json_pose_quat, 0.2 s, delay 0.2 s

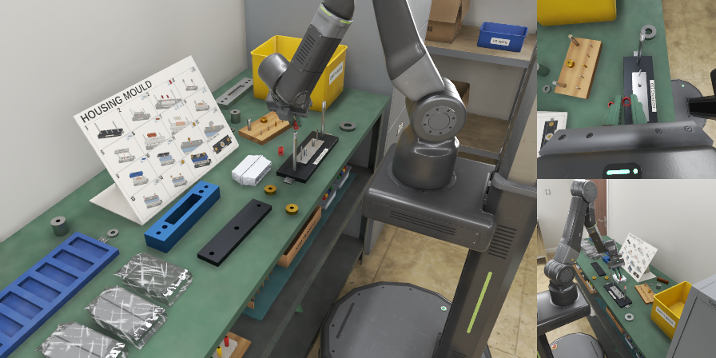R 421 -31 125, 2 -53 -85, -100 -4 0, 15. Base. Camera -60 1014 761, 39 -71 -59, -88 -47 -2
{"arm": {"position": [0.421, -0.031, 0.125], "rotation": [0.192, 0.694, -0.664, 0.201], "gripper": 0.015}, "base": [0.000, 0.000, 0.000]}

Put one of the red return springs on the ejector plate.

{"arm": {"position": [0.390, -0.080, 0.086], "rotation": [0.196, 0.679, -0.679, 0.196], "gripper": 0.000}}
